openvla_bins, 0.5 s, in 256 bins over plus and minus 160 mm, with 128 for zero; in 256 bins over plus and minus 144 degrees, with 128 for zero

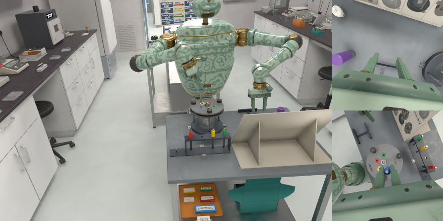R 184 -131 1325, 49 79 36, -15 49 -86, 16. L 515 -7 1396, 8 95 30, -100 8 0, 50. Base. Camera 821, -7 -87 -49

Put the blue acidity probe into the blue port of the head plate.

129 141 138 128 127 127 0 128 128 128 128 128 128 116 128 128 128
